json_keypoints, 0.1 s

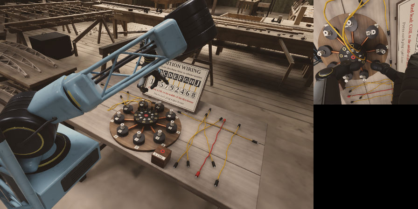R 716 -1 1074, 5 0 -100, 95 -29 5, 24, tips 0 -25 158, 30 122 159, 0 22 160, -30 125 157. Base. Camera -124 -454 1621, 75 35 -56, 46 -88 6
{"arm": {"points": [709.8, -1.1, 1193.6, 695.5, 5.6, 1072.6, 737.2, -7.3, 1074.9], "thumb": [0.0, -24.6, 157.9], "index": [30.3, 122.4, 159.1], "middle": [0.0, 22.4, 159.8], "ring": [-30.3, 124.5, 156.8]}, "base": [0.0, 0.0, 0.000]}

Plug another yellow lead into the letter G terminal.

{"arm": {"points": [715.1, 46.7, 1199.4, 702.8, 56.7, 1078.5, 740.0, 34.2, 1080.7], "thumb": [0.0, -24.5, 158.2], "index": [30.3, 125.9, 155.7], "middle": [0.0, 22.3, 159.9], "ring": [-30.3, 124.2, 157.1]}, "base": [-0.2, 0.0, 0.000]}
